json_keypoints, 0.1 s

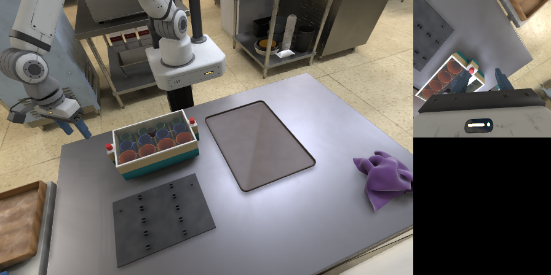R 443 -414 200, 0 0 -100, -61 -79 0, 60. Base. Camera 990 -162 649, -62 17 -76, 35 93 -7
{"arm": {"points": [442.8, -413.5, 320.3, 467.3, -382.4, 200.2, 418.7, -445.5, 200.4]}, "base": [0.0, 0.0, 0.000]}

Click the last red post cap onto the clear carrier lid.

{"done": true}
